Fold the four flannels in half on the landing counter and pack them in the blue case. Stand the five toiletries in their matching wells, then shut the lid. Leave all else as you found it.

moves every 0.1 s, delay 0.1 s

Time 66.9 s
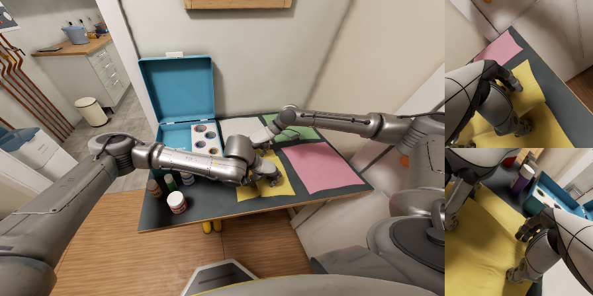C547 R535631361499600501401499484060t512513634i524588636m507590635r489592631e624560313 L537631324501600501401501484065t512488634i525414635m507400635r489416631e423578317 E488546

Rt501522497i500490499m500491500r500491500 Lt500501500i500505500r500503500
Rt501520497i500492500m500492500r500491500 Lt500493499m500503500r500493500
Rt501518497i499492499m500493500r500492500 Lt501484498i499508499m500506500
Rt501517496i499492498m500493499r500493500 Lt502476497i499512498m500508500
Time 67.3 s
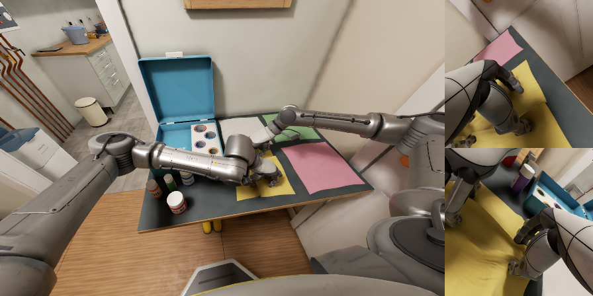C547 R535632361499600500401499484035t515526633i525576634m506580634r489581632e623560313 L537631324501600501401501484063t512488634i525419636m507400635r489420632e423577317 E488546

Rt500510498i500492499m500493500r500493500 Lt501479496i499515497m500508500r500501500
Rt499502500i500495500r500494500 L499503499t501484497i499516497m500508500r500506500
Rt498496502i500497501r500495500 Lt500490498i500513498m500509500r500508500
Rt498494502i500500501r500495500 Lt499493498i500507499m500510499r500507500
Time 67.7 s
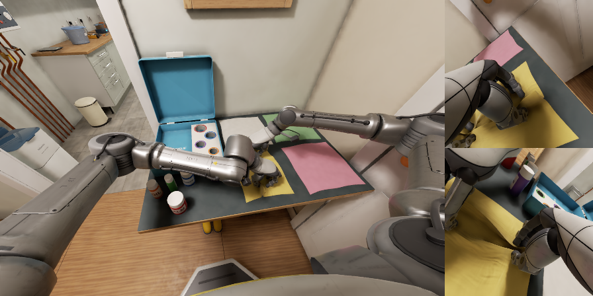C547 R534632360498600500401498484012t518543630i524568633m506574634r489572632e624561312 L537631324502600501401502484028t516464631i524433633m507406635r489418632e423578316 E488546

Rt498494502i500501501 Lt499495498i500505499m500511499r500505500
Rt498495502r500497500 Lt499496499i500504499m500511499r500504500
Rt499495502m500498501r500498500 Lt498500501i500502501m500508500r500504500
Rr500498500 Lt498503502i500500501
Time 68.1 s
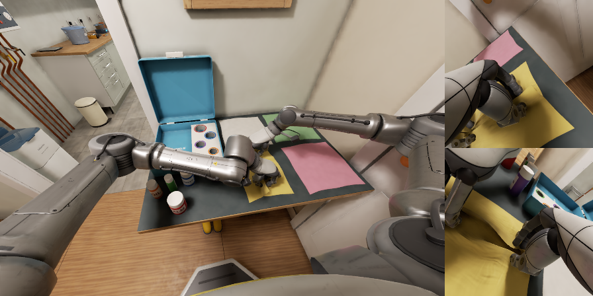C547 R534632361497600500401498484017t516537632i524568635m506571634r489567632e624561312 L537632324502600501401502484014t518457629i524441632m507413634r489426631e423578316 E488546

Lt498506502i500499501r500503500
Rr500498500 Lt498505502i500499501r500503500
Rt499500500i500498500m500497500 Lt499498500i500502500m500507500
Rt500507498i500494499m500495499 L498501499t500489497i499506498m500509499
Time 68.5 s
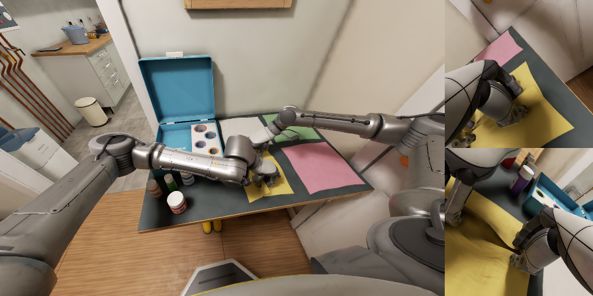C547 R534632361498600500401498484016t516537633i524568635m506570635r489565632e624561312 L537632324502600501401502484019t517463632i524440633m507414635r489430632e423578316 E488546

R501502499t501514495i500490497m500493498 Lt500488496i499507498m500510499r500501500
Rt501515495i499490497m500493498r500499500 Lt500490496i499506498m500508499r500502500
Rt500510497i499492498m500495499r500498500 Lt500490497i499507498m500506500r500503500
Rt499507498 Lt500490497i499508498m500504500r500503500
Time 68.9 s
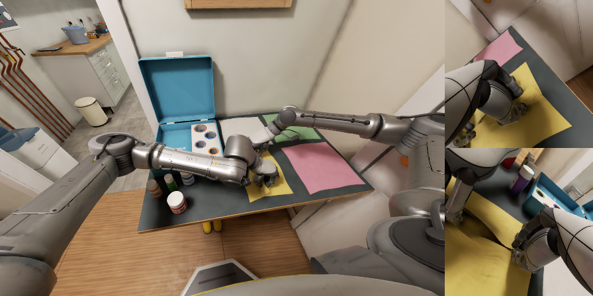C547 R534632360498600500401498484002t518546630i524563633m507566634r489564632e624561312 L537631324501600501401501484009t518458631i524442634m507423634r489432632e423578316 E488546

Rt499507498i499493498m500494499r500498500 Lt500490497r500503500
Rt500508497i499492497r500498500 Lt500489496i499510497m500503499r500503500
Rt500509497i499491497m500493498r500498500 Lt500488496m500503499r500503500
Rt500509497 Lt500488496i499511496
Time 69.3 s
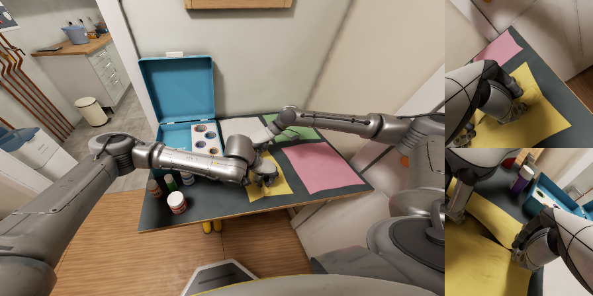C547 R534632360498600500401498484001t518546631i524562634m507565635r489561632e624561312 L537631324501600501401501484006t518457631i524442635m507427634r489435632e423577316 E488546

Rt500510497r500499500 Lt500487496m500502500r500502499
Rt500510496i499491497m499494498r500499500 Lt501487495i498511496r500503499
Rt500511496m499493498r500498500 Lt501487495i498512496m500501500
Rt500511496 Lt501486495m500501500
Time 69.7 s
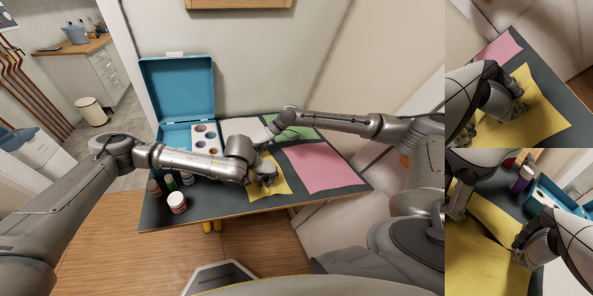C547 R534631360498600500401498484000t518546631i524562634m506564635r489559632e624561312 L537631324501600501401501484004t518457632i524443635m507430633r489437631e423577317 E488546

Rt500511496i499491497 Lt501486495i498512495m500502500r500502500
Rt500511495i499490497 Lt501485494i498512495
Rt500512495m500493497r500499500 Lt501485494i498513495r500503500
Rt500512495m500492497 Lt501485494m500501500
Rt501512495 Lt501485494
Rt501513495 Lt501484494
Rt501513495r500499500 Lt501484494
R501501498t501513495 L499500498t501484494i497513495m500501500
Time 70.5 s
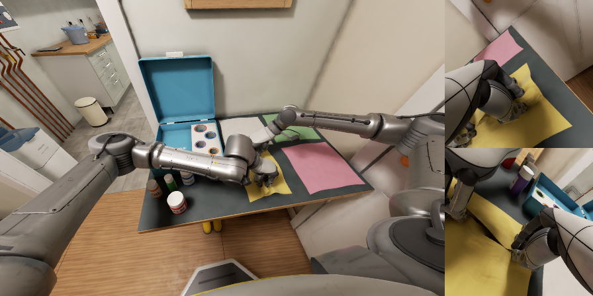C547 R534631361498600500401498484000t518546632i524561635m507563635r489557632e624560312 L537631324501600501401501484002t518457632i526444636m506432633r489439632e423577317 E488546

R501497498t501513495 L499497498t501484494r500503499
R500494499t501513494i499490496 L500493499t501484494i496514495
R500491499t501513495 L500491499t501484494m500501500
R500490498t501513495 L499490498t501484494r500502500
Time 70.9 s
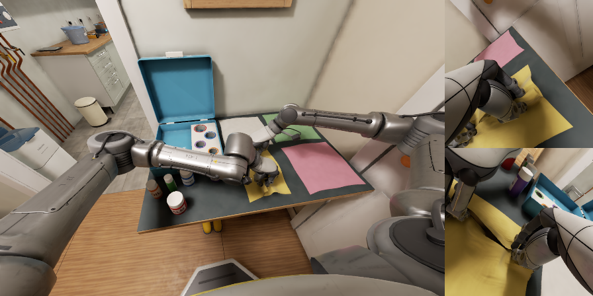C547 R534630360498600500401498484000t518547632i524559634m507561635r489557632e624560312 L537629324501600500401501484001t518456632i526444636m506433633r489441631e423576316 E488546

R499490499t500511496 L499490498t501483494i496515494m500501500
R499490499t500511496i499493498m500495499 L499490498t501483494m500501500
R500490499t500511495m500495498r500499500 L499490499t501483493m500501500r500502500
R500492499t500511495i498492497m499494498 L499492499t501483493i495516494m500501500
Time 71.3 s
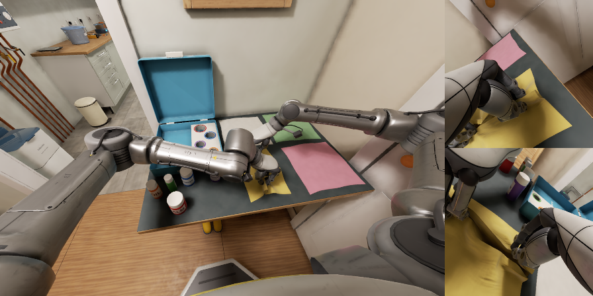C547 R535626360498600500401498484000t518549632i525558634m507560635r489557632e624558311 L537625324501600500401501484000t518455633i527443636m506434633r489442632e423574317 E488546

R499495499t500512495i498491497r500498500 L499495499t501483493m500501500
Rt500512495 Lt502482493i494517493m500502500r500503499
Rt500512495 Lt502482493
Rt501513495m500494498 Lt502481493
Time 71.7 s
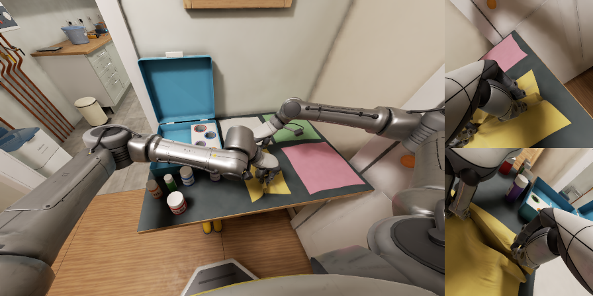C547 R535624360498600500401498484000t518548632i524557634m506559635r489555632e625557311 L536624324501600500401501484000t518455633i527444636m506436633r489443632e423572318 E488546

Rt501513495 Lt502482493
Rt501513494 Lt502482493
Rt501514494i499490496r500499500 Lt502482493r500503499
R500498499t501514494 L500498499t502482493
R500496500t501514494 L501496499t502482493m500501500
R501493500t501514494m500494497 L503493499t502482493
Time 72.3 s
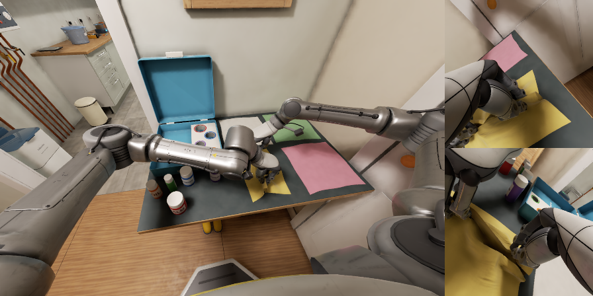C547 R535624360498600500401498484000t518548632i525556634m506559635r489554632e625557311 L537623324501600500401501484000t518455633i527443637m506436633r489444632e423572318 E488546

R501491499t501514494 L504491499t502482493
R502489499t501514494 L505489499t502481492
R503487500t501514494 L505488499t502481492
R503486500500499500500t501514494 L505487499t502481492
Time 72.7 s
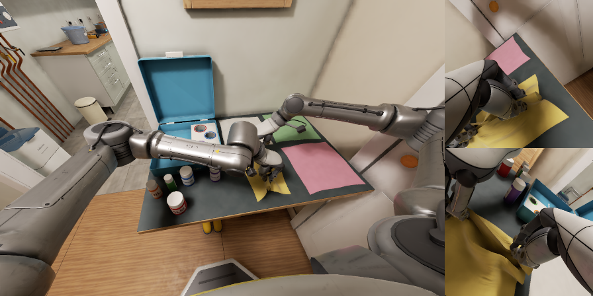C547 R536620360498600500401498484000t518548632i525556634m506559635r489554632e625555311 L539620324501600500401501484000t518454633i527443637m506437634r489444632e425570318 E488546

R502486500t501514494 L506487499t502482492
R502487500t501514494 L506487499t502482492
R502487500t501514494 L506486499t502482492
R502487500t501514494 L505486499t502481493
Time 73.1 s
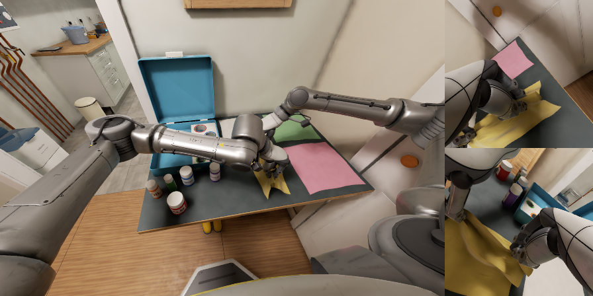C547 R537614361498600500401498483000t518548632i525556634m506559635r489554632e626552310 L542614325501600500401501484000t518455633i527443637m506437634r489444632e428566319 E488546

R503487500t501514494 L505487499t502481493
R502487500t501514494 L505488499t502481493
R502489501t501514494 L505489499t502481492m500502499
R501492500t501514494 L503492499t502481492
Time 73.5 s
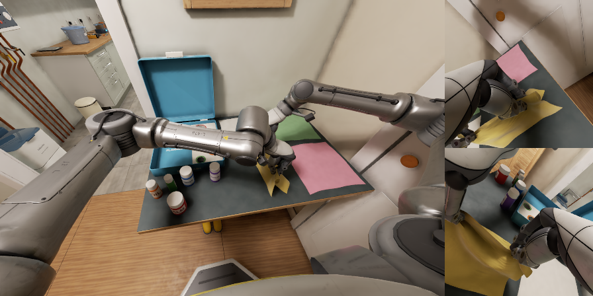C547 R538609361498600500401498483000t518548632i525556634m506559635r489554632e626550309 L544609325501600500401501484000t518454634i527443637m506437634r489444632e430562320 E488546

R500494500t501514494 L502494499t502481492
R500496499t501514494 Lt502482492
Rt501514494 Lt502482492
R499499499t501514494 L499499498t502482492
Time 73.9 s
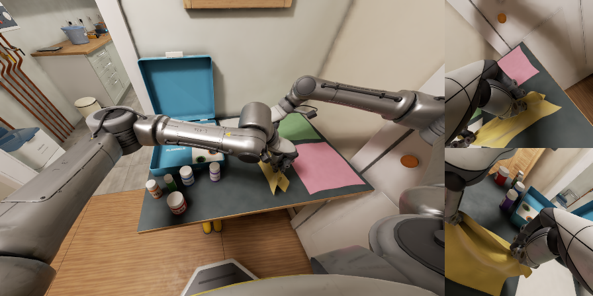C547 R539607361498600500401498483000t518548632i525556634m506559635r489554632e627549309 L545607325501600500401501484000t518454634i527443637m506437633r489444632e431561321 E488546

Rt501514494 Lt502481492
Rt501514494 Lt502481492
Rt501514494 Lt502481492
Rt501514494 Lt502481492
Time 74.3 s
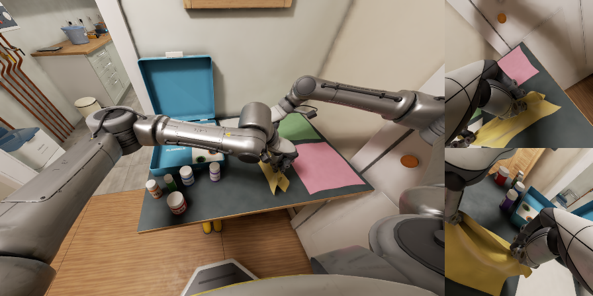C547 R539607361498600500401498483000t518548632i525556634m506559635r489554632e627549309 L545607325501600500401501484000t518454633i527443637m506437633r489444632e431561321 E488546

Rt501514494 Lt502481492
R500498500t501514494 L500498498t502481492
R502496500t501514494e499496501 L502496499t502481492
R505494500t501514494 L505494499t502481492
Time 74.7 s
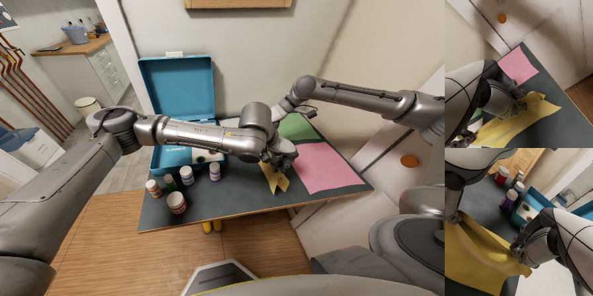C547 R539607361498600499401498483000t518548632i526556634m506559635r489554632e627549309 L545607325501600500401501484000t518454633i527443637m506437633r489444632e431561321 E488546

R508492501t501514494 L508492499t502481492
R510492501t501514494 L510491500t502481492
R510493501t501514494 L510492500t502481492
R509496501t501514494 L509496500500500499500t502481492
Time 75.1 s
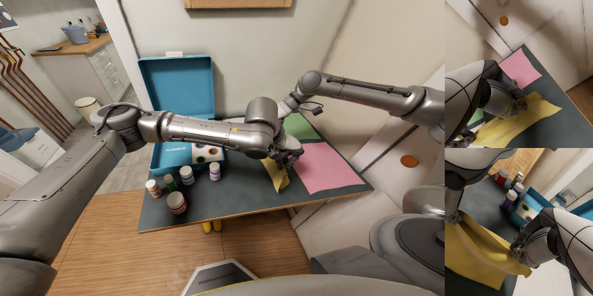C547 R543604362498600500401498483000t518548632i526556634m506559635r489554632e628546307 L549604326501600500401501484000t518454633i527443637m506437633r489444632e435558321 E488546

R506501500t501514494 L506501500t502481492
R503507500501501499500t501514494 L503506499t502481492
R502512500t501514494 L502512498t502481492
R501515500500500500500t501514494 L501516498t502481492
